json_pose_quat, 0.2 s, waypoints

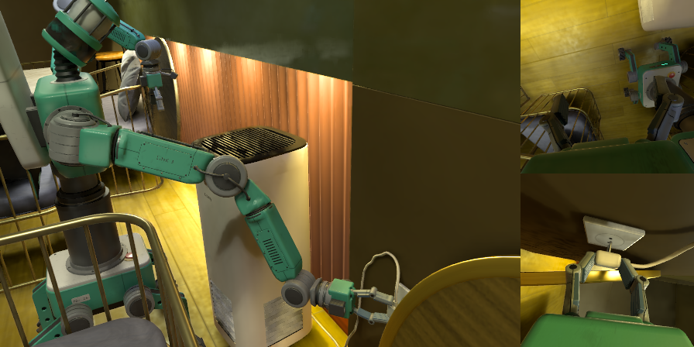R 592 -737 486, 63 -77 1, 0 1 100, 39. L 330 305 801, 0 0 -100, 0 -100 0, 116. Base. Camera 43 -1335 1156, 36 85 -38, 91 -42 -6
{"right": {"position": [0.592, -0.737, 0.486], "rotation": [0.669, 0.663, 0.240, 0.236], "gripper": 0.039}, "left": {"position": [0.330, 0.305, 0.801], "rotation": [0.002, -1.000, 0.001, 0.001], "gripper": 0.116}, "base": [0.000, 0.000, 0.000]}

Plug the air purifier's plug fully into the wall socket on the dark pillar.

{"right": {"position": [0.594, -0.739, 0.485], "rotation": [0.669, 0.663, 0.239, 0.235], "gripper": 0.030}, "left": {"rotation": [0.001, -1.000, 0.000, 0.001]}}
